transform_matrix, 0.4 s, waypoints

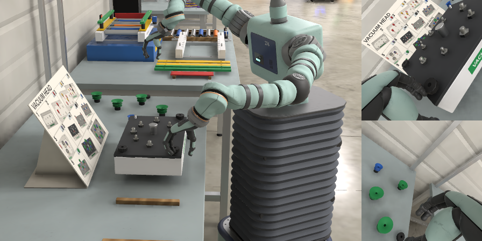R 471 -286 219, 0 -1 -100, 64 -77 0, 38, tips 12 14 104, 20 64 106, 6 65 105. L 633 435 122, 0 0 -100, -80 60 0, 40, tips 13 -12 105, 19 -62 105, 5 -66 105. Base. Camera 1134 1681 750, -35 -86 -37, -93 37 0
right matrix: 0.769 0.639 0.000 0.471 0.639 -0.769 -0.006 -0.286 -0.004 0.004 -1.000 0.219; gripper: 0.038; thumb: 0.012 0.014 0.104; index: 0.020 0.064 0.106; middle: 0.006 0.065 0.105
left matrix: -0.598 -0.801 -0.005 0.633 -0.801 0.598 -0.004 0.435 0.006 0.002 -1.000 0.122; gripper: 0.040; thumb: 0.013 -0.012 0.105; index: 0.019 -0.062 0.105; middle: 0.005 -0.066 0.105
base: 0.000 0.000 0.000

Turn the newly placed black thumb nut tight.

right matrix: 0.769 0.639 0.000 0.471 0.639 -0.769 -0.004 -0.288 -0.002 0.003 -1.000 0.218; thumb: 0.013 0.014 0.104
left matrix: -0.605 -0.796 -0.001 0.629 -0.796 0.605 -0.005 0.408 0.005 -0.002 -1.000 0.122; gripper: 0.045; thumb: 0.014 -0.012 0.104; index: 0.022 -0.072 0.106; middle: 0.005 -0.067 0.105
